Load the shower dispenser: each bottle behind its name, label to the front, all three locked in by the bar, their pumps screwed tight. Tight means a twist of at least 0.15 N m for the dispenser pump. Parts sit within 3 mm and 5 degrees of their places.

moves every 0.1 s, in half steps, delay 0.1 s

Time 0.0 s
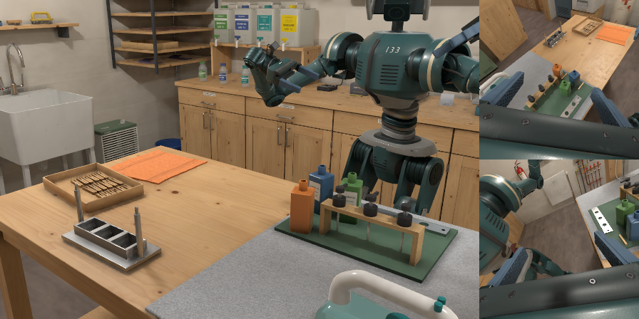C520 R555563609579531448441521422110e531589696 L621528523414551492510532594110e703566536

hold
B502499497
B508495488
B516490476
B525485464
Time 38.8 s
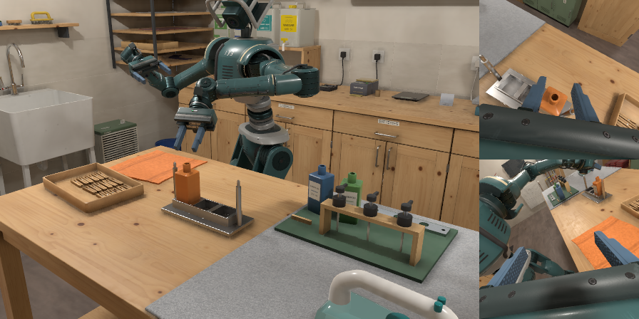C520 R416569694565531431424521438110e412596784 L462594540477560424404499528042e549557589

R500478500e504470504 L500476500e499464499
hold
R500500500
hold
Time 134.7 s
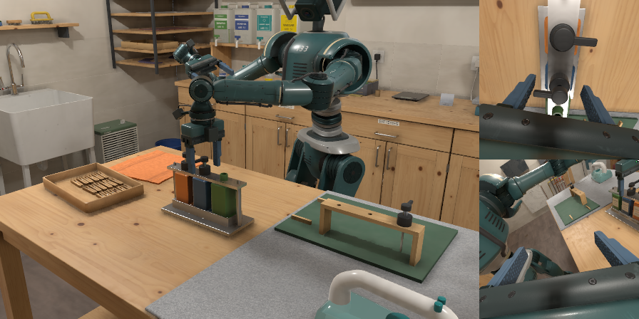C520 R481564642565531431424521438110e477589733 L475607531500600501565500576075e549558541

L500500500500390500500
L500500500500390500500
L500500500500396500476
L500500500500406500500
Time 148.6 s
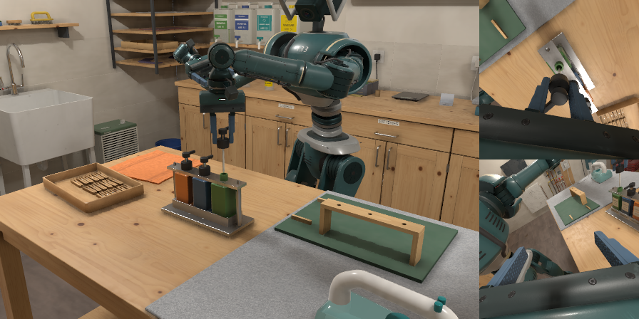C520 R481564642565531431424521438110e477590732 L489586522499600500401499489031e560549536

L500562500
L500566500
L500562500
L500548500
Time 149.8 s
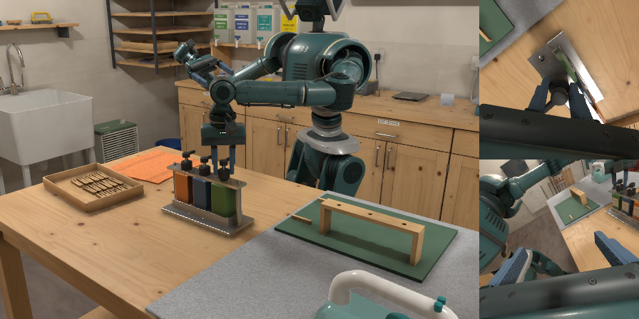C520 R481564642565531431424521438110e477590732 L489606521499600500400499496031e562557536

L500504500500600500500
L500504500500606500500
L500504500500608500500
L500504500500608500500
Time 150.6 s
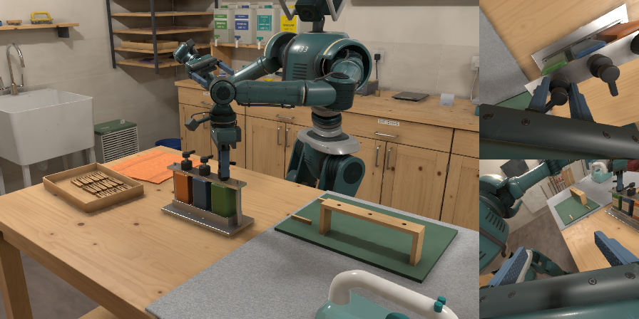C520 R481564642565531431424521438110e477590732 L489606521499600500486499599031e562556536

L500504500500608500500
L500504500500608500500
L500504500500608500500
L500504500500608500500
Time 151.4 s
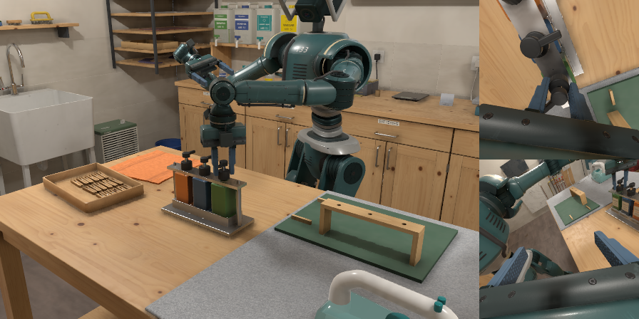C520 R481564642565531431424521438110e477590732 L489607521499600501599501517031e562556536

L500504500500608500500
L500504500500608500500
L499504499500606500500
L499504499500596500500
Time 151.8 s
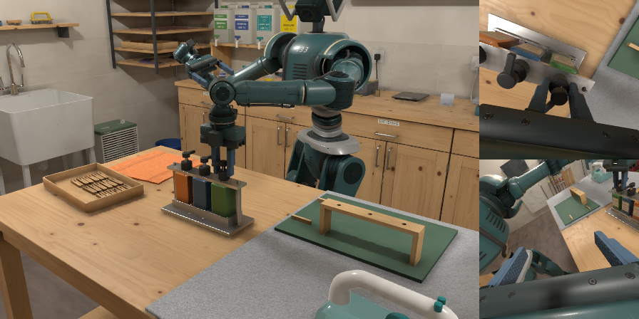C520 R481564642565531431424521438110e477590732 L489607521500600501582501443031e562556536

L500504500500582500500
L500504500500550500500
L499504499501520501500
hold
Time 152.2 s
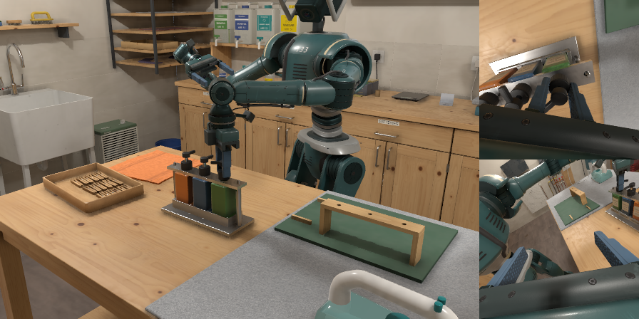C520 R481564642565531431424521438110e477590732 L489607521500600501539501408031e562556536

hold
L500500500500500500500
hold
hold
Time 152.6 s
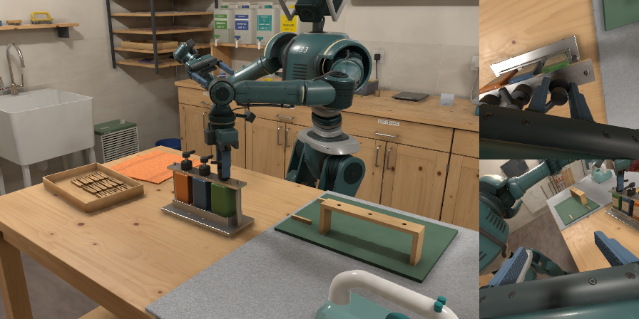C520 R481564642565531431424521438110e477590732 L489607521500600501538501407031e562556536

hold
L499500499500500500540
L499500499500500500540
L500500500500500500539
hold
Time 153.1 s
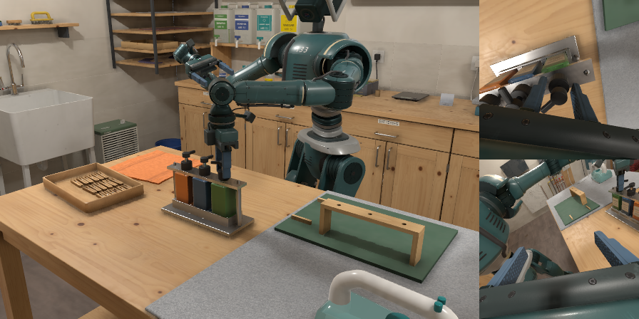C520 R481564642565531431424521438110e477590732 L489607521500600501538501407044e562556536

hold
hold
hold
hold
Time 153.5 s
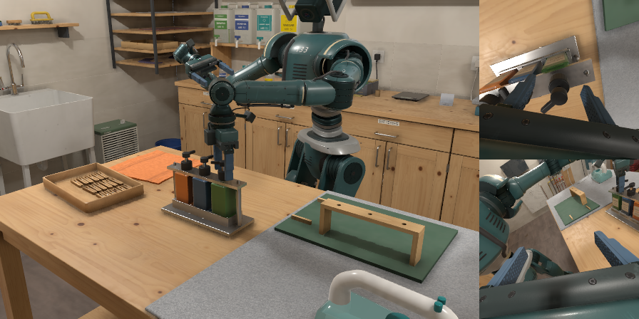C520 R481564642565531431424521438110e477590732 L489607521500600501538501407074e562556536

L500500500500498500500
L500502500500474500500
L500502500500442500500
L500502500500416500500
L500500500500402500500
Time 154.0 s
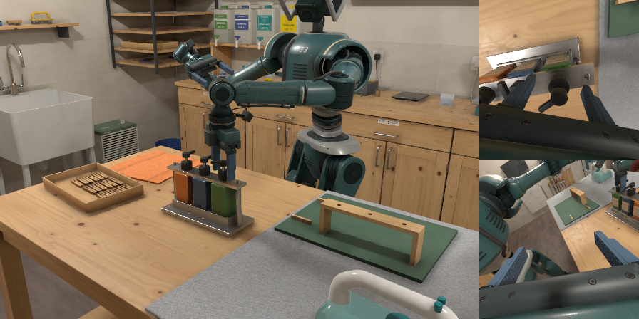C520 R481564642565531431424521438110e477590732 L489607521500600501555501417074e562556536

L500500500500396500500
L500500500500394500500
L500500500500392500500
L501500501500392500500
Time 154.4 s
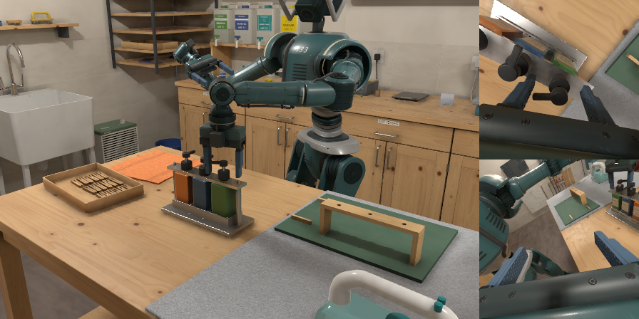C520 R481564642565531431424521438110e477590732 L489607521499600501597501475074e562557536

L501500501500392500500
L500498500500394500500
L500498500500394500500
L499500501500394500500e500498500
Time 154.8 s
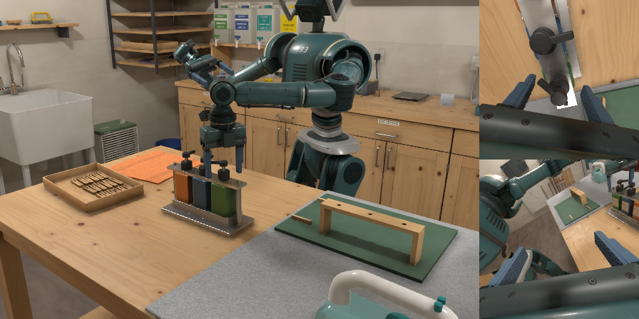C520 R481564642565531431424521438110e477590732 L489607521499600501586500551074e562557536

L500502500500394500500
L500500500500392500500
L500500500500392500500
L500500500500394500500
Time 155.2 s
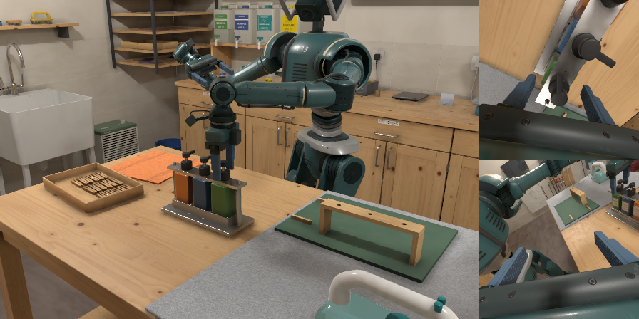C520 R481564642565531431424521438110e477590732 L489607521499600501526499597074e562557536

L500500500500394500500
L500500500500394500500
L500500500500394500500e499494499
L499500501500392500500
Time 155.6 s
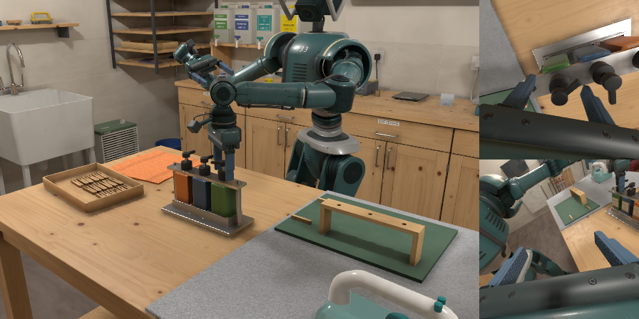C520 R481564642565531431424521438110e477590732 L489607521499600501451499587074e562558536

L500498500500392500500
L500500500501394499500
L500502500501394499500
L500500500500394500500
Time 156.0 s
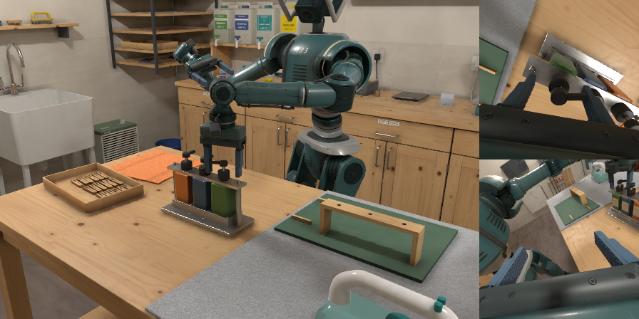C520 R481563642565531431424521438110e477590732 L489607521499600501404499528074e562558536

L500500500500392500500
L500500500500394500476
L500500500500402500500
L500500500500414500500
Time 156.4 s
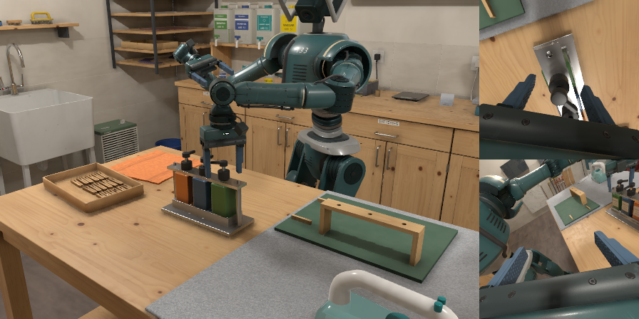C520 R481564642565531431424521438110e477590732 L489607521499600501412500453074e562558536

L500500500500444500500
L500500500
L500500500500496500500
L500500500500500500472
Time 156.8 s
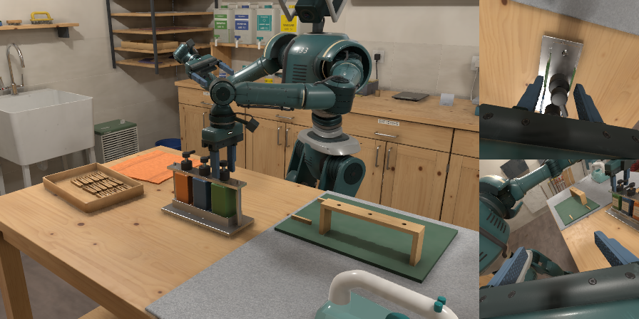C520 R481564642565531431425521438110e477590732 L489607521499600501439500421050e562559536

hold
hold
hold
hold
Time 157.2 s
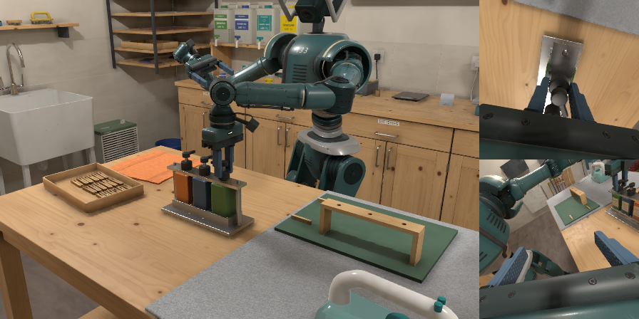C520 R481564642565531431424521438110e477590732 L489607521499600501439500421032e562559536

hold
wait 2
L500500500500532500500
L500500500500566500500
L500500500500590500500
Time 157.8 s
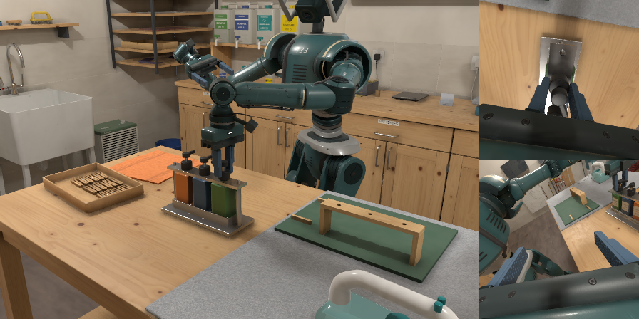C520 R481564642565531431424521438110e477590732 L489607521499600501427500431031e562559536

L500500500500600500500
L500500500500606500500
L500500500500608500500
L500500500500606500500
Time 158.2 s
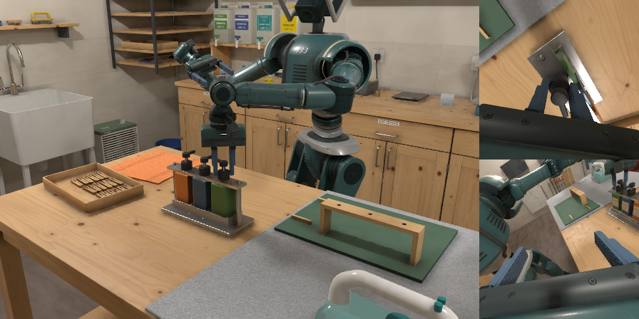C520 R481564642565531431424521438110e477590732 L489607521499600501400499497031e562559536

L500500500500606500500e500492500
L500500500500608500500
L500500500499608501500
L500500500499606501500
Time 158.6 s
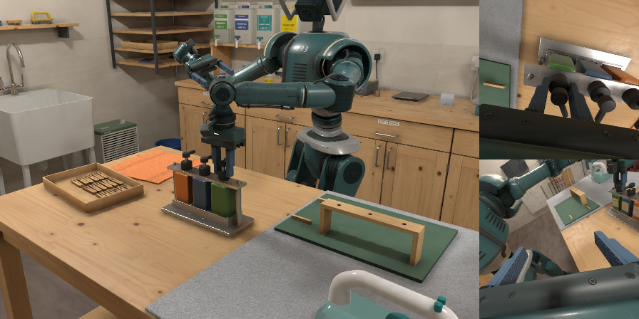C520 R481564642565531431424521438110e477590732 L489607521499600501426499568031e562558536

L500500500500606500500
L500500500500608500500
L499500501500608500500
L499500501500606500500
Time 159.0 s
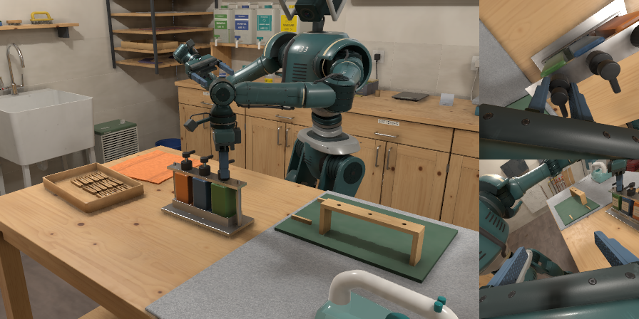C520 R481564642565531431424521438110e477590732 L489607521499600501495499600031e562557536

L499500501500606500500
L499500501501608501500
L499500501501608501500
L499500501500608500500
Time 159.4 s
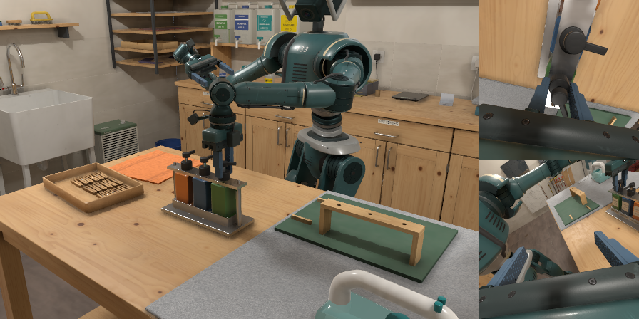C520 R481564642565531431424521438110e477590732 L489607521499600501566500575031e562557536

L499500501500606500500
L500500500501606501500
L500500500501606501500
L499500501501608501500
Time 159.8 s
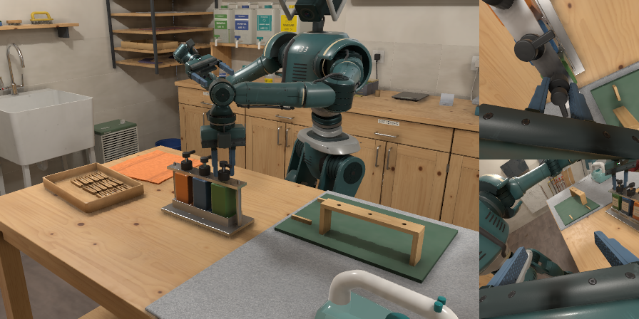C520 R481564642565531431424521438110e477590732 L489607521500600501600500507031e562557536

L499500501500608500500
L499500501500608500500
L500500500501604501500
L500500500501596501500e504494499
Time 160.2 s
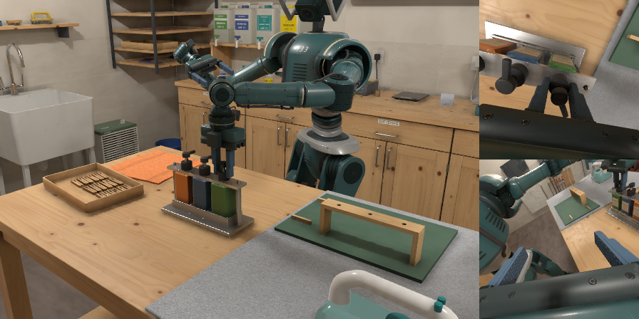C520 R481564642565531431424521438110e477590732 L489607521500600500576500435031e562557536

L500500500501582501500
L499500501500550500500
hold
hold
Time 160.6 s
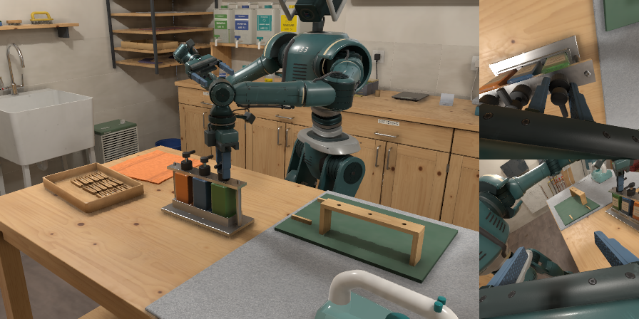C520 R481564642565531431424521438110e477590732 L489607521500600500538500407031e562556536

hold
L500500500501500501540
L500500500501500501540
L500500500500500500540
hold
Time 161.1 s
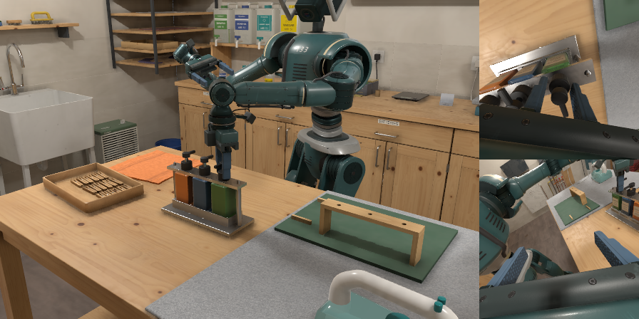C520 R481564642565531431424521438110e477590732 L489607521499600501538501407043e562556536

hold
hold
hold
hold
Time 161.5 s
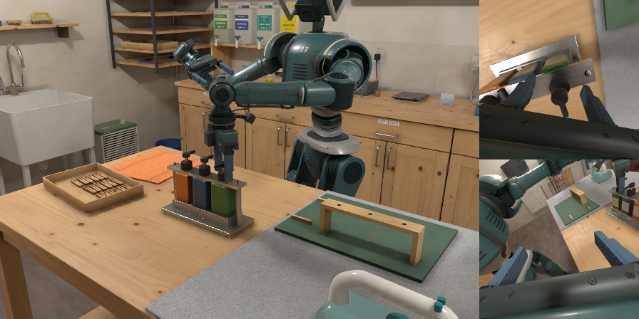C520 R481564642565531431424521438110e477590732 L489607521500600501538501407074e562556536

L500500500500482500500
L500500500500448500500
L500500500500418500500
L500498500500400500500
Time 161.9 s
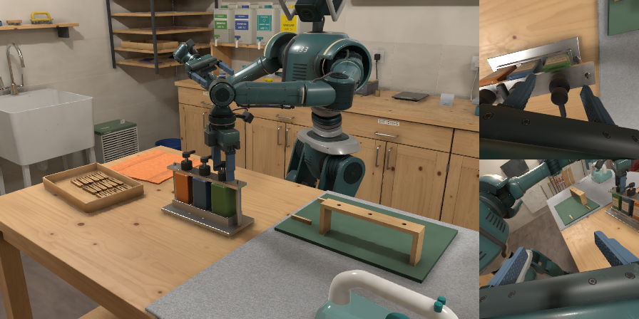C520 R481564642565531431424521438110e477590732 L489607521499600501552501415074e562556536

L500498500500390500500
L500498500500386500500
L500500500500386500500
L500498500500388500500e503498500
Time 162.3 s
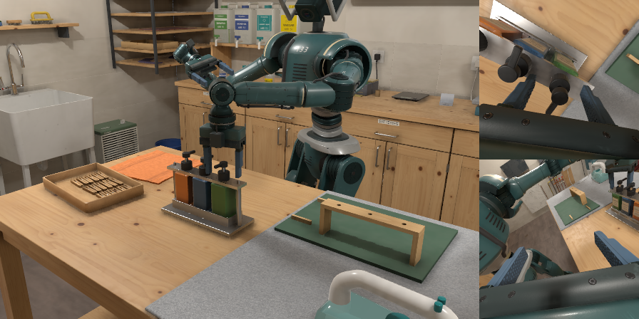C520 R481564642565531431424521438110e477590732 L489607521499600501597501475074e562557536

L500498500500388500500
L500498500500386500500
L500500500500386500500
L500500500500388500500
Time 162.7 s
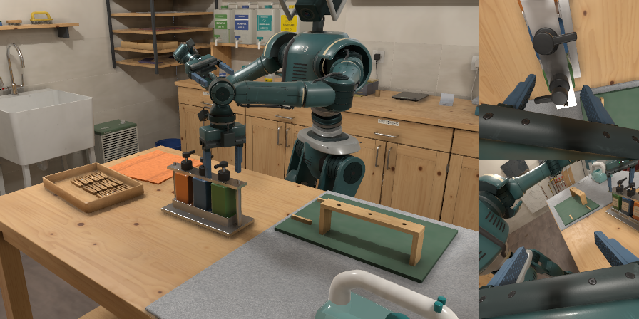C520 R481564642565531431424521438110e477590732 L489607521499600501584500554074e562557536

L500500500500388500500
L500500500500386500500e501494499
L500500500500386500500
L501500499500388500500
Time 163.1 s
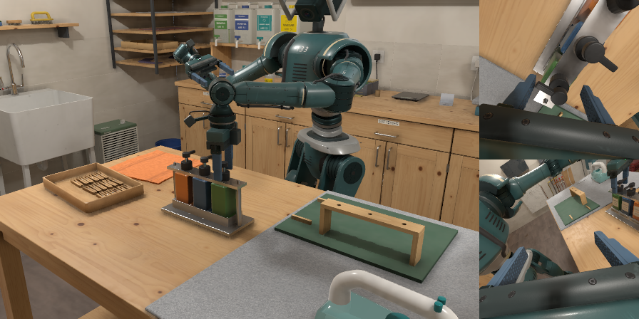C520 R481564642565531431424521438110e477590732 L489607522499600501518499598074e562557536

L500500500500394500477
L501500501500404500500
L500500500500430500500
L500500500500466500500
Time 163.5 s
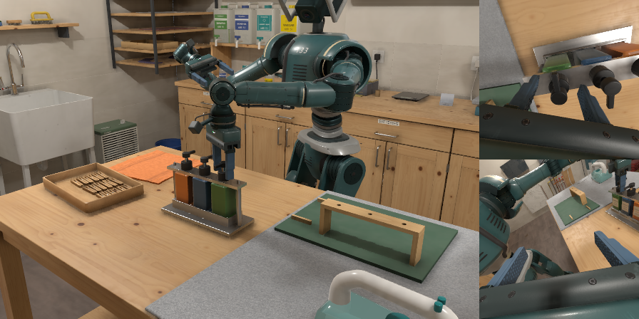C520 R481564642565531431424521438110e477590732 L489607521499600501445499583059e562557536

L500500500
hold
L500500500500500500471
hold
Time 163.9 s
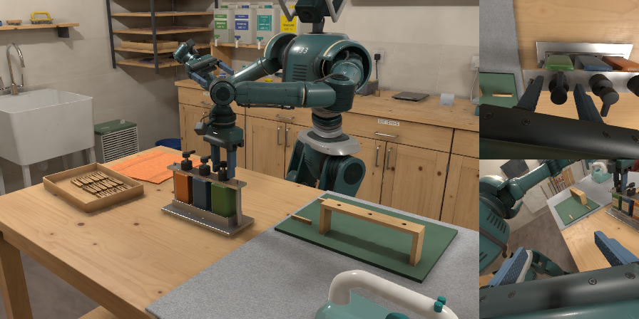C520 R481564642565531431424521438110e477590732 L489607521499600501433499574051e562557536

hold
hold
hold
hold
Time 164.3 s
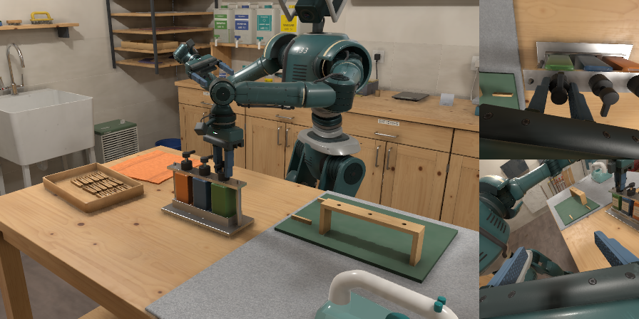C520 R481564642565531431425521438110e477590732 L489607521499600501433499574031e562557536

L500500500500518500500
L500500500500546500500
L500500500500574500500
L500500500500590500500
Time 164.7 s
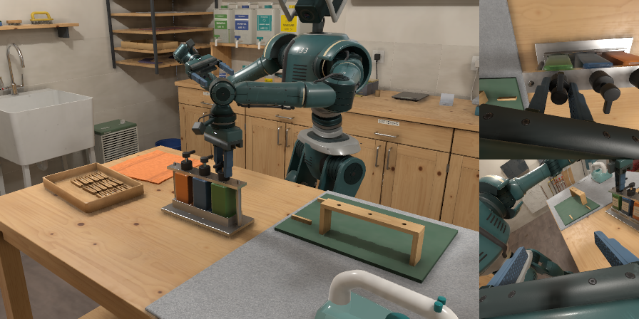C520 R481564642565531431424521438110e477590732 L489607521499600501445499583031e562557536

L500500500500600500500
L500500500500602500500
L500500500500602500500
L500500500499602501500
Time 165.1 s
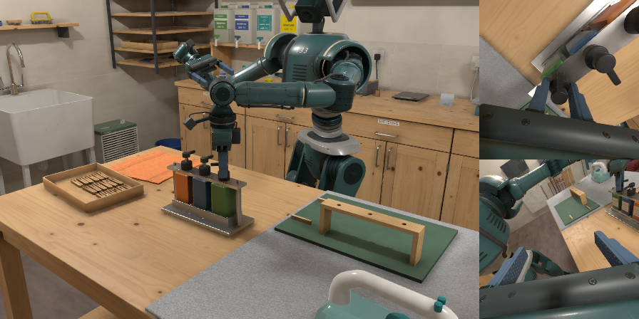C520 R481564642565531431424521438110e477590732 L489607521499600501511499599031e562557536

L500500500499602501500
L500500500500602500500
L500500500500602500500
L500500500499604501500
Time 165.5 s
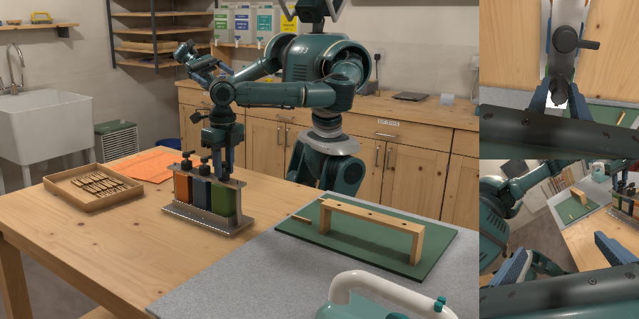C520 R481564642565531431424521438110e477590732 L489607521499600501575500566031e562557536

L500500500499604501500
L499500499500602500500
L499500499500602500500e500490500
L500500500500602503500
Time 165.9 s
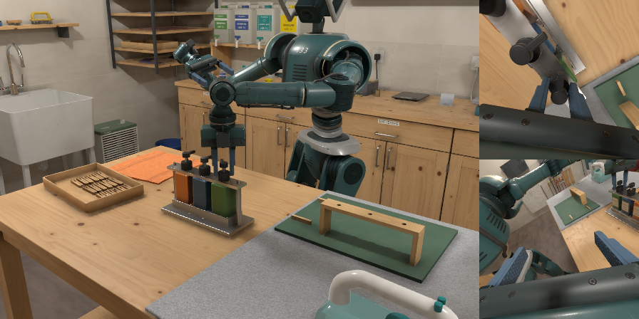C520 R481564642565531431424521438110e477590732 L489607521500600501600500498031e562557536

L500500500500592503500
L499500501500574500500
L497500500500556500500
L499500501501540501500
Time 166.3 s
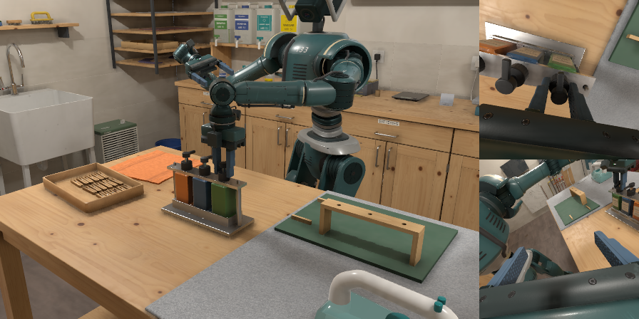C520 R481564642565531431424521438110e477590732 L489607521500600501578501438031e562556536

L499500501501524501500
L499500501500512500500
hold
hold
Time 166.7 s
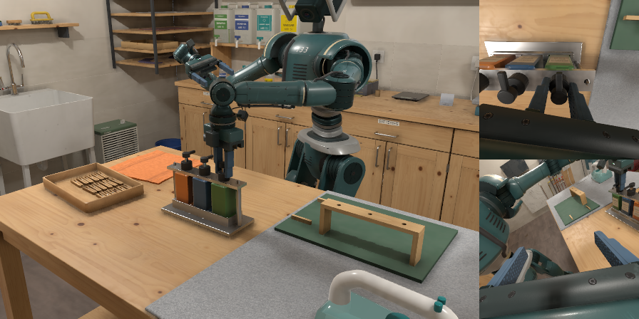C520 R481564642565531431424521438110e477590732 L489607521499600501566501425031e562556536

L499500501500502500516
hold
hold
hold
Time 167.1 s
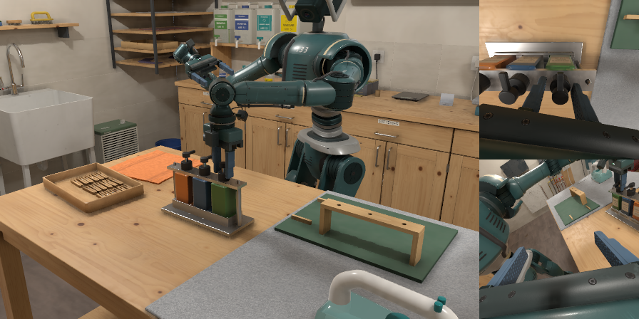C520 R481564642565531431424521438110e477590732 L488607522499600501565501424046e562556536

hold
hold
L501488499
L501474499
L506460503503490497500
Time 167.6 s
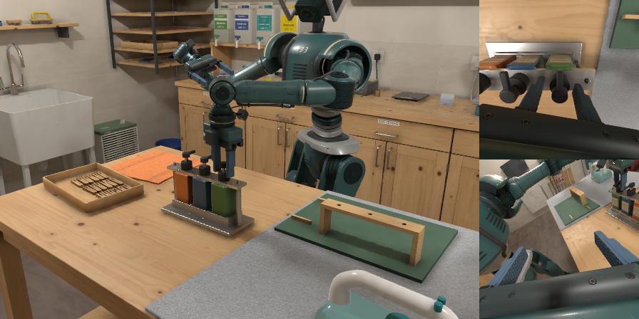C520 R481564642565531431424521438110e477590732 L489606521499600501565501424047e562556536

L511452509506478495500
L519450515512462489500
L528452521519446485534
L534462528526430484500
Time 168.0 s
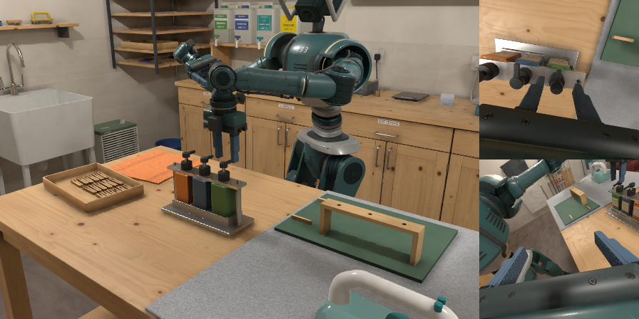C520 R481564642565531431424521438110e477590732 L492596524504600508579502439047e562553536

L539470532533420485500
L537474534537414490500
L534474534538414494500
L530474532538414500500
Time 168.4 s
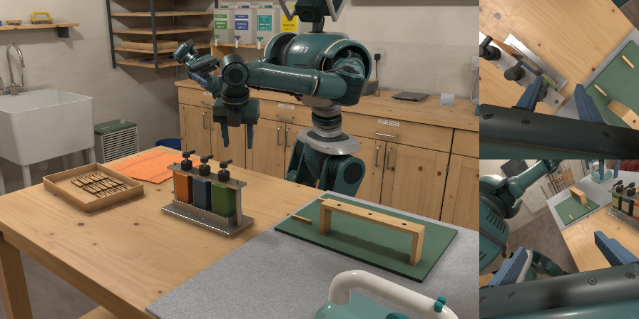C520 R481564642565531431425521438110e477590732 L499589530500594534600502492056e567553534

L529472531538414505500
L526472528536414512500
L525470526533414518500
L523470522530414524500
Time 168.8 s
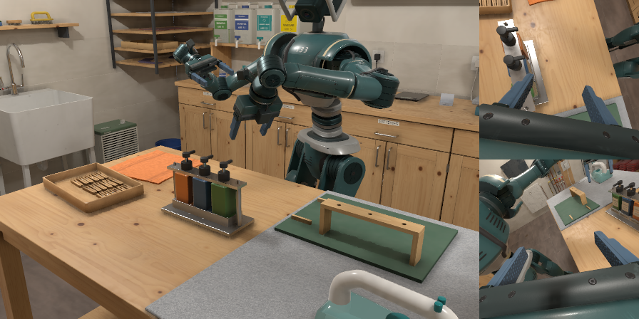C520 R481564642565531431425521438110e477590732 L505583537469582548585501552081e588554532

L523470519527416526500
L522472515520424528500e629474546
L520476509513436526500
L514482506509454522500
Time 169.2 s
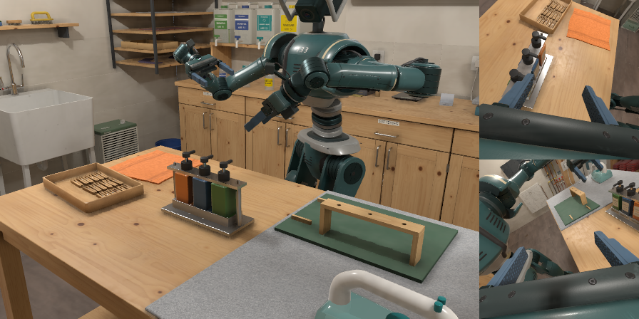C520 R481564642565531431425521438110e477590732 L510577540431565532542500591081e617549539

L508490503507470513500
L504494502503486506500
hold
hold
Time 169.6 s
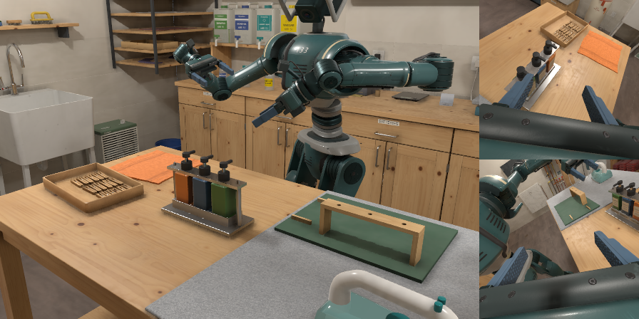C520 R481564642565531431425521438110e477590732 L512575541421558520524500597081e628546546

hold
hold
hold
hold
